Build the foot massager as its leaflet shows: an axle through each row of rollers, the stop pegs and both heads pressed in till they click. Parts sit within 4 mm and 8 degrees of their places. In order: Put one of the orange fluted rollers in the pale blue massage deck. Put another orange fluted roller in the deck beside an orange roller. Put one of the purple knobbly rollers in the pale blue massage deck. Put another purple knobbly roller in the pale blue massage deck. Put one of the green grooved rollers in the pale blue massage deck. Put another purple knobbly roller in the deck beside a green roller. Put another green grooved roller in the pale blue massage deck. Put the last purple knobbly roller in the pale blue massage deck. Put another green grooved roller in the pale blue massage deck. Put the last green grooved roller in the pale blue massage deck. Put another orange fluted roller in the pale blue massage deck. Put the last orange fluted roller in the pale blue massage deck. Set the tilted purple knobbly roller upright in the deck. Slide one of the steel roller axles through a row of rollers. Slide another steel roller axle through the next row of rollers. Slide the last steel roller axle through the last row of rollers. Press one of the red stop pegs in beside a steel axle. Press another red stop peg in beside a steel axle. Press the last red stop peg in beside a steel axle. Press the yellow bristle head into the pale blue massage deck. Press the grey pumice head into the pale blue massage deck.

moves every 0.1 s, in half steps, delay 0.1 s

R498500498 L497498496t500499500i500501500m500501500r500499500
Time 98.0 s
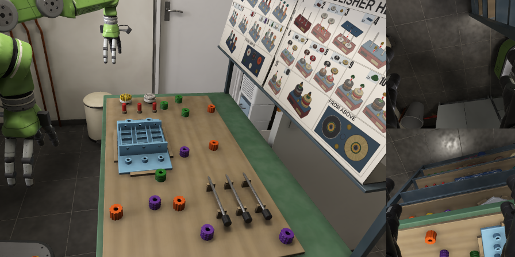C533 R415615376500600500496500600126t518426647i518574647m482574647r482426647e351580343 L413615570500600500504500400126t518574647i518426647m482426647r482574647e375549503

R508500487496498497500t500506500i500494500m500494500r500506500 L511500490500502498500t500494500i500506500m500506500r500494500e506508497
R524500467488496489500t500512500i500489500m500489500r500511500e504498501 L533506477499508494500t500488500i500512500m500512500r500488500e511522492
R541498446482494484500t500511500i500489500m500489500r500511500e502496500 L561512462498512488500t500489500i500512500m500512500r500488500e520526485
R555496430475492479500t500509499i500489499m500489499r500510499e502494500 L580516451498516484500t500491500i500511500m500511500r500489500e526522480
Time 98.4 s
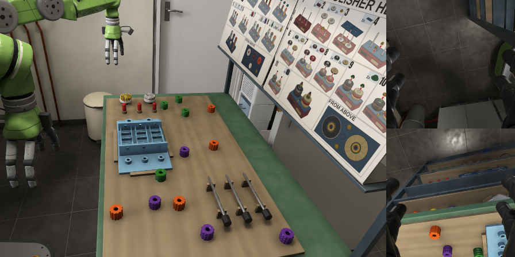C533 R420615370506600493493507600111t518437647i518564647m482564647r482436647e351580343 L420617566504600499500499400110t518563647i518437647m482437647r482563647e377553501

R564490421471490476500t500506500i500489500m500489500r500511500e502494500 L589518442496518482500t500494500i500511500m500511500r500489500e527518478
R566486419468488474500t500505500i500489500m500489500r500511500 L590518435496518482500t500495500i500511500m500511500r500489500
R564482421468488474500t500505500i500488500m500488500r500512500 L588516432496518482500t500495500i500511500m500511500r500489500
R562476423468490474500t500507500i500489500m500489500r500511500 L584514430496518482500t500493500i500511500m500511500r500489500
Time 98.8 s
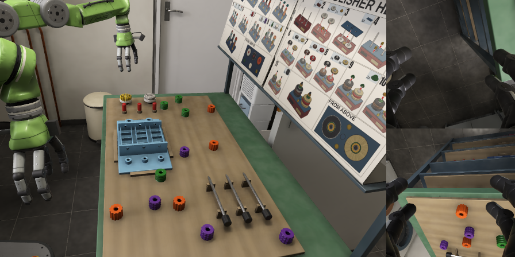C533 R434613354523594474489529595091t518444647i518551647m482551647r482449647e352580342 L439621554515599495487497401091t518556647i518450647m482450647r482550647e382557496

R561470425468490474500t500508500i500489500m500489500r500511500 L581510429493518481500t500492500i500511500m500511500r500489500
R559464428468488474500t500508500i500488500m500488500r500512500 L581506425493518481500t500492500i500512500m500512500r500488500
R557462430467488476500t500509500i500488500m500488500r500512500 L578498423496518482500t500491500i500512500m500512500r500488500
R558458434467488476500t500509500i500489500m500489500r500511500 L576496417494518483500t500491500i500511500m500511500r500489500
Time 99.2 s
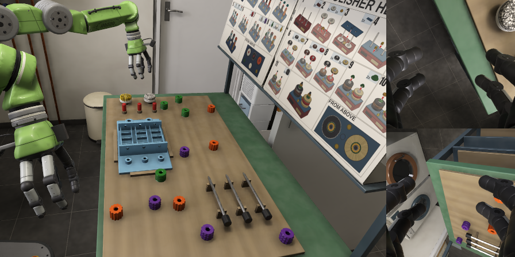C533 R447606339540581457488551585067t518454647i518537647m482537647r482463647e354583342 L456623539526596489474496404067t518546647i518463647m482463647r482537647e387560490

R556454436467488476500t500509500i500495500m500495500r500505500 L571498416494518483500t500491500i500505500m500505500r500495500
R553450441467486476500t500510500i500496500m500496500r500504500 L569498412493516481500t500490500i500504500m500504500r500496500
R549446445467486478500t500501500 L567498410491516481500t500499499
R548444449467486478500t500503499i500491498m500491498r500509498 L564498409492518483500t500497499i500509498m500509498r500491498
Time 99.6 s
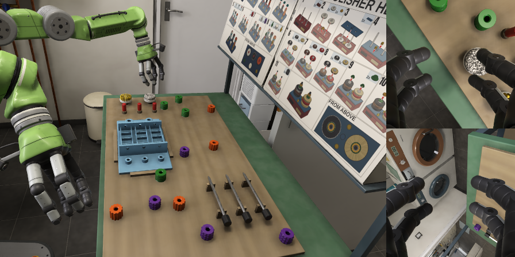C533 R457597328553565446490568573051t518464647i518531647m482531647r482468647e355585342 L470623524534592482464496407051t518536647i518469647m482469647r482531647e390562485

R546442453467486478500t500503500i500499500m500499500r500501500 L560498407492518483500t500497500i500501500m500501500r500499500
R545442458467486478500t500505500 L556500404492516483500r500501500
R543438462465486478500t500505501 L551498400492516483500t500496501
R540436466465486480500t500501500i500499500m500499500r500502500 L549498401492516483500t500498499i500502499m500502499r500498499
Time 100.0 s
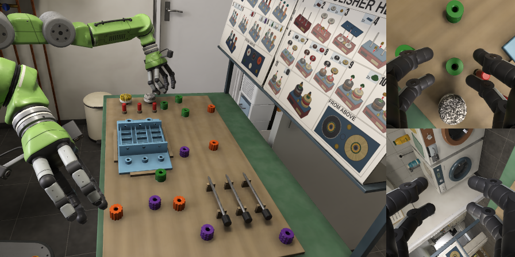C533 R469584318568541439495585552045t518468647i518529647m482529647r482471647e357588341 L484623502542586471451495413046t518532647i518471647m482471647r482529647e394566476

R537436473465484480500t500502500i500501500m500501500r500499500 L547498397490516483500t500497500i500499500m500499500r500501500
R533436477465484482500 L543500395490516483500
R532438484465484482500 L538498394490514483500
R530438486465484482500 L534498395490514483500
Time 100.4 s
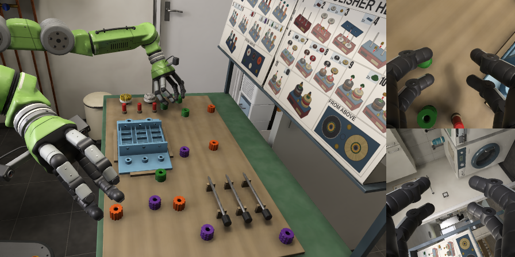C533 R477570314578518439501596530044t518469647i518530647m482530647r482470647e358589340 L494623481548579461441496419043t518530647i518471647m482471647r482530646e396570468

R527442492466482484500 L530498393490516483500
R524442497466482484500 L526500390490516485500
R522444501466482484500 L522498390488514485500
R519446506466482486500 L518500391488514485500
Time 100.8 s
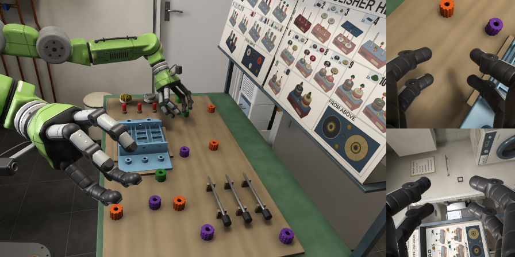C533 R483558313585496448509599507044t518470647i518530647m482530647r482470647e359591339 L500623459551570451433497426043t518530647i518470647m482470647r482530647e396574460

R517452510466482488500 L515500389488514483500
R516454514466482488500 L511500388488514485500
R513458518464482489500 L505500386486514486500
R511460523464482489500 L501498387486514486500
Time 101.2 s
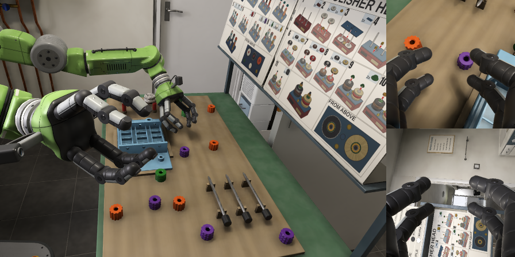C533 R487548317590478462517597484044t518470647i518530647m482530647r482470647e359591338 L503623436552561440425498433043t518530647i518470647m482470647r482530647e396578453

R509466525466480490500 L497500387486514486500
R506470527466480490500 L493500390486512488500
R504478530465480493500e499496494 L487500391486512488500
R503482534465480495500 L483500389484512488500e487534463
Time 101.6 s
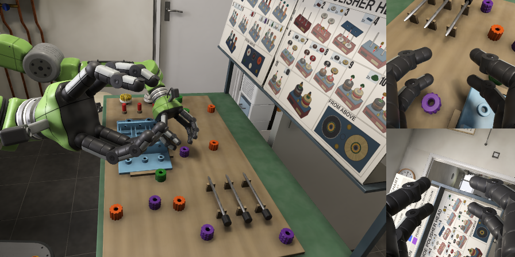C533 R489542323592466481526590464044t518470647i518530647m482530647r482470647e359590337 L502623412551550430420499440043t518530647i518470647m482470647r482530647e394583445

R501484534465480495500 L481500400486512488500
R499490534465480495500 L481498418489510491500
R497498537465480495500e491448495 L485498448491506495500
R495504539465478497500e497466494 Le499504494
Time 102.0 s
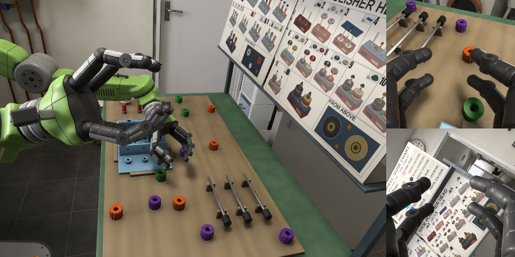C533 R490539331592460502535577447044t518470647i518530647m482530647r482470647e357581336 L499622395549541423416500446043t518530647i518470647m482470647r482530647e392587439

R493512539464478499500e501484494 L497500496
R491518538464478501500e505496493
R489520536466478501500e507504493
R486526534466480501500e509514493 Le502500500
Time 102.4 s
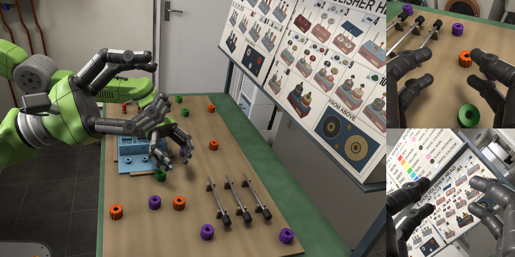C533 R489542338590462523543564436044t518470647i518530647m482530647r482470647e357579335 L499623395549541423416499446043t518530647i518470647m482470647r482530647e392588439

R484530532466480501500e511520492 Le502496500
R484532528464480503500
R481540527464478505500
R479546525466478505500
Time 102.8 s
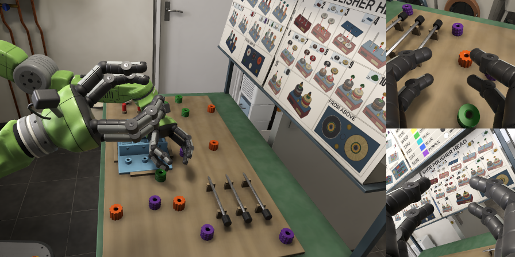C533 R485550346585474546553546429044t518470647i518530647m482530647r482470647e358581334 L499623395549541423416499446043t518530647i518470647m482470647r482530647e392588439

R475550522466478505500
R474554518467480506500
R472556514465480507500
R469560508465480507500
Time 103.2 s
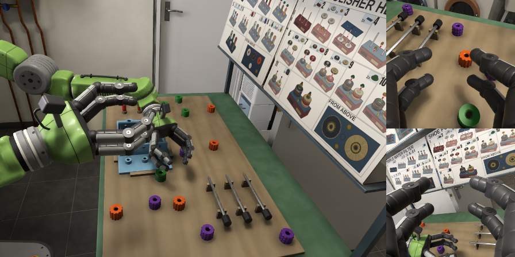C533 R480562350578490562561531427044t518470647i518530647m482530647r482470647e358581332 L499623395549541423416499446043t518530647i518470647m482470647r482530647e392588439

R466562505467478508500
R466564501467478508500
R463566497465478509500
R460568491465480511500
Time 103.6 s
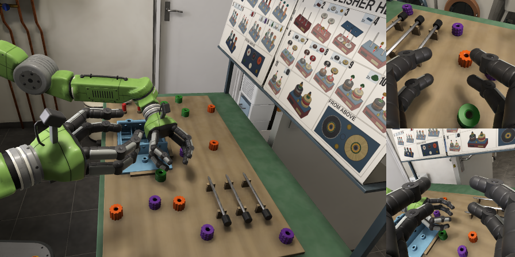C533 R473576351568510572570518431044t518470647i518530647m482530647r482470647e358581331 L499623395549541423416499446043t518530647i518470647m482470647r482530647e392588439

R458568485465480513500
R455568482465480513500
R454568476467480512500
R452570472467480512500
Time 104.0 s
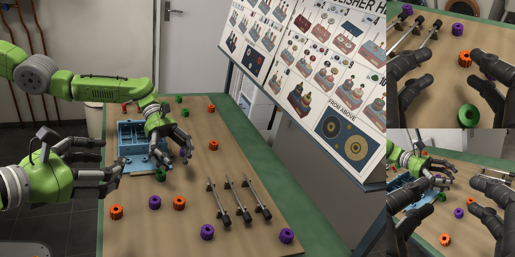C533 R464591347557533576578508438044t518470647i518530647m482530647r482470647e358581330 L499623395549541423416499446043t518530647i518470647m482470647r482530647e392588439

R451570466467480512500
R448568460466480515500
R446566457466480515500
R443564451468480514500
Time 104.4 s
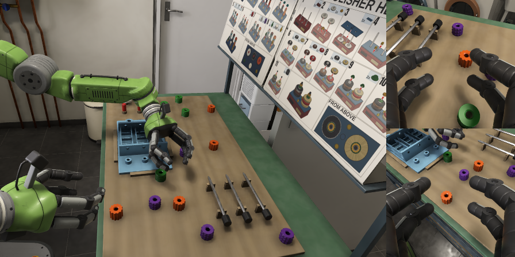C533 R455605340544552573585503447044t518470647i518530647m482530647r482470647e358580329 L499623395549541423416499446043t518530647i518470647m482470647r482530647e392588439

R442562447468480516500
R442558441468480516500
R446548445470482516500
R455540453476486513500
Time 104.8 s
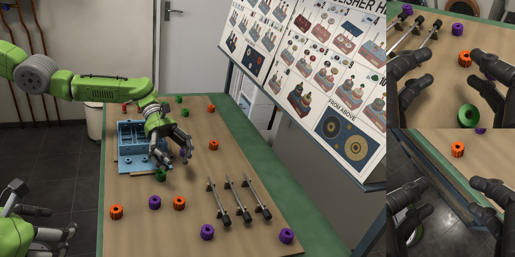C533 R442619327526573563591502460044t518470647i518530647m482530647r482470647e359579327 L499623395549541423416499446043t518530647i518470647m482470647r482530647e392588439

R470524470483490508500
R484510486
hold
hold
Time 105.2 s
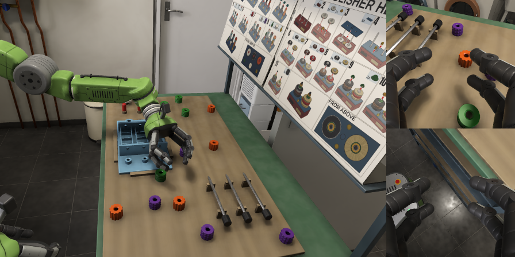C533 R438623323521578559593503463044t518470647i518530647m482530647r482470647e359579326 L499623395549541423416499446043t518530647i518470647m482470647r482530647e392588439

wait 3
R498498502 L496496501
R496498503
hold
L496498501
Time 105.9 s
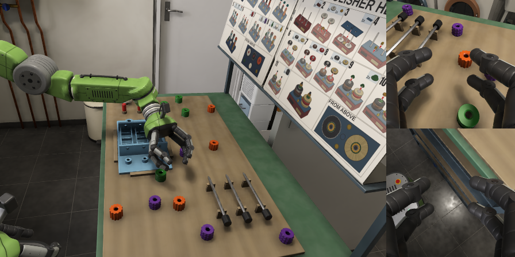C533 R438623323521578559593503463044t518470647i518530647m482530647r482470647e359579326 L499622395549541423416499446043t518530647i518470647m482470647r482530647e391588439

hold
B501500501
B507501506
B518503515
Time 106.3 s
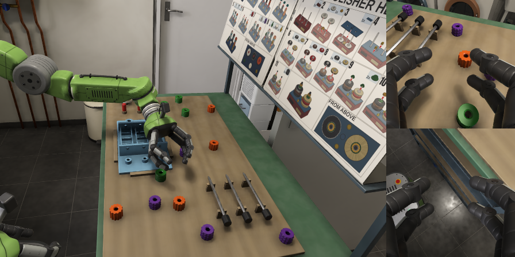C533 R438622324521578559593502464044t518470647i518530647m482530647r482470647e360579327 L499622395550541423416500446043t518530647i518470647m482470647r482530647e392588439

B530504525
L507506505500500500500 B540506533
B546507538
B549508540
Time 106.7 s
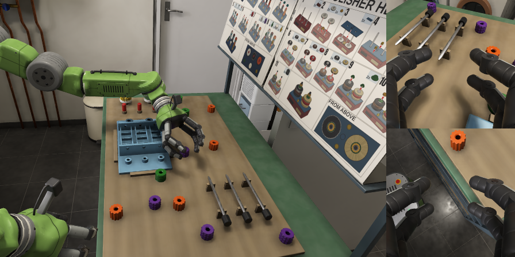C533 R458623337516578560596503472044t518470647i518530647m482530647r482470647e379579333 L513622414556541428421500439043t518530647i518470647m482470647r482530647e402588449

B547508539
B542507535
B533505528
B521503519
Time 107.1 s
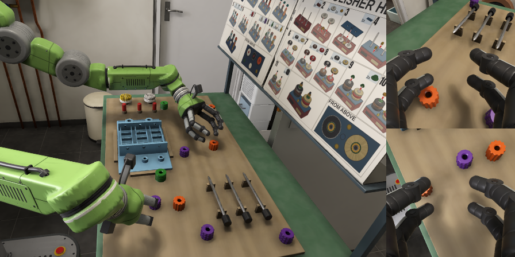C533 R479623354510578561598503481044t518470647i518530647m482530647r482470647e397579342 L526623436562541433427499432043t518530647i518470647m482470647r482530647e410588458

B509502509
hold
R494496497
hold
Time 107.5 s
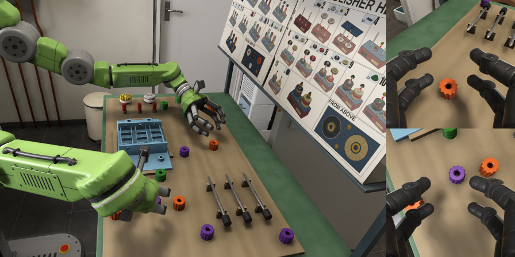C533 R482622359508578562599503483044t518470647i518530647m482530647r482470647e404579346 L527622441564541435429500430043t518530647i518470647m482470647r482530647e412589462

hold
hold
hold
hold
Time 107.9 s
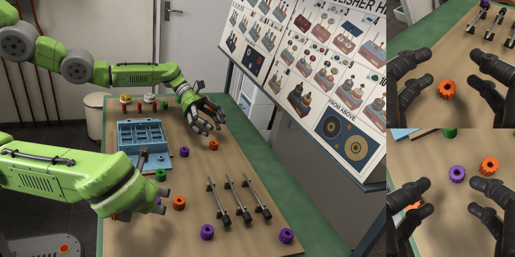C533 R482623359508578562599503483044t518470647i518530647m482530647r482470647e404579345 L528623441564541435429500430043t518530647i518470647m482470647r482530647e413588462

hold
hold
hold
R488500502508498499500 L500518502i500501500m500501500r500499500
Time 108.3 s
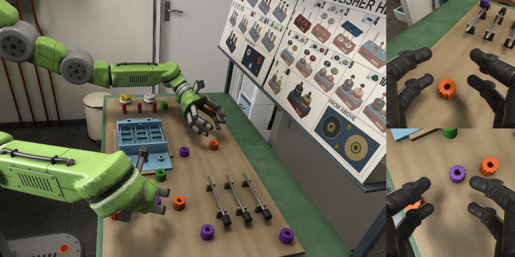C533 R482622359509578562599502483044t518470647i518530647m482530647r482470647e404579345 L527622441564541435429500430043t518530647i518470647m482470647r482530647e413588462

R476500503516494498500e492516497 L505536505e506496503
R462502503524492497500e485524496 L504544503e510496503
R456502502530490496500 L504536497
R452500502534490495500 L501530494
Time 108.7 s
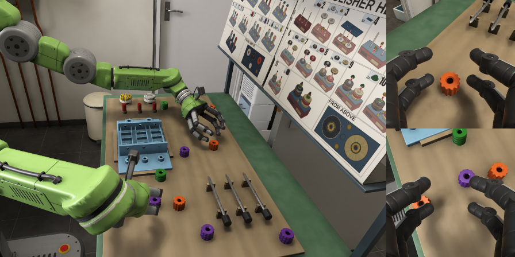C533 R476623359507568573599503488044t518470647i518530647m482530647r482470647e401582345 L529630441564541435429500430043t518530647i518471647m482471647r482529647e415588463

R452500502534490495500 L499526496t500497500i500503500m500503500r500497500
R452502502532490496500 L500520498t500491500i500509500m500509500r500492500
R456506504532490496500 L500512498t500488500i500512500m500512500r500488500
R468510502528490496500 Lt500488500i500512500m500512500r500488500
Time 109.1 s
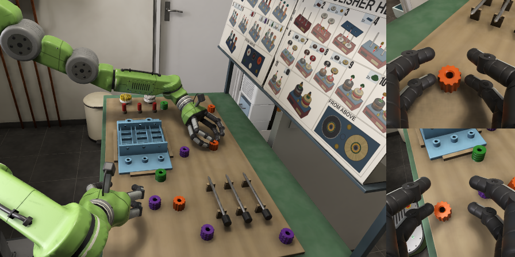C533 R466623360504550587600501495044t518470647i518530647m482530647r482470647e398581344 L529635440564540435429500430028t518522647i518478647m482478647r482523647e417588463

R482514502522492497500 L498500500t500497499i500504499m500504499r500496499
R492510501 Lt500500499i500502498m500505498r500496498
hold
hold
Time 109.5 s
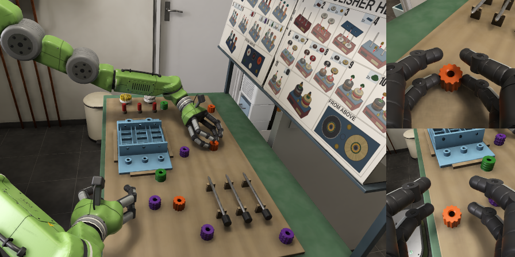C533 R464625360501541591600500499044t518470647i518530647m482530647r482470647e400581343 L529635440564541435429500430019t518518646i518484645m482479647r482522647e417588463

R496498501500500500500
hold
hold
R498500500
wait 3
